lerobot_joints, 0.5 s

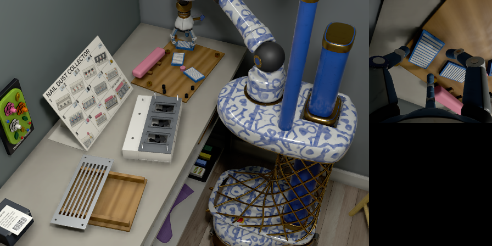R joints 39 67 5 58 -7 54 -134, 550 -371 54, 0 -2 -100, -19 98 -2, 79, tips 0 -56 147, 37 22 147, -37 22 147. Torso joints 580. Base. Camera -214 1438 1462, 28 -65 -71, -92 -38 -1
{"j1.pos": 39.2, "j2.pos": 66.9, "j3.pos": 5.1, "j4.pos": 58.0, "j5.pos": -6.8, "j6.pos": 54.4, "j7.pos": -134.1, "grip.pos": 55, "thumb_x.pos": 0.0, "thumb_y.pos": -55.6, "thumb_z.pos": 146.6, "index_x.pos": 37.4, "index_y.pos": 22.1, "index_z.pos": 146.7, "middle_x.pos": -37.4, "middle_y.pos": 21.5, "middle_z.pos": 146.8, "t1.pos": 580.2, "forward.pos": 0.0, "left.pos": 0.0, "turn_left.pos": 0.0}

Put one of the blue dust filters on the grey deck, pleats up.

{"j1.pos": 38.9, "j2.pos": 69.3, "j3.pos": 4.8, "j4.pos": 56.9, "j5.pos": -6.7, "j6.pos": 53.0, "j7.pos": -132.8, "grip.pos": 55, "thumb_x.pos": 0.0, "thumb_y.pos": -55.8, "thumb_z.pos": 146.6, "index_x.pos": 37.1, "index_y.pos": 22.0, "index_z.pos": 146.7, "middle_x.pos": -37.1, "middle_y.pos": 21.3, "middle_z.pos": 146.8, "t1.pos": 580.2, "forward.pos": 0.0, "left.pos": 0.1, "turn_left.pos": 0.0}
